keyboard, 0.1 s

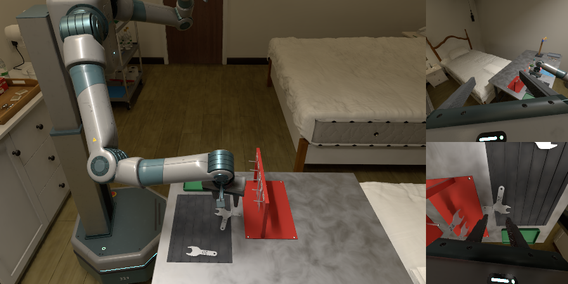R 46 770 756, 10 92 38, -97 0 24, 52. L 21 223 1337, 63 35 -70, -73 -4 -68, 128. Camera 833, 0 57 82, 100 0 0

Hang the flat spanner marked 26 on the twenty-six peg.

R> f10 x11
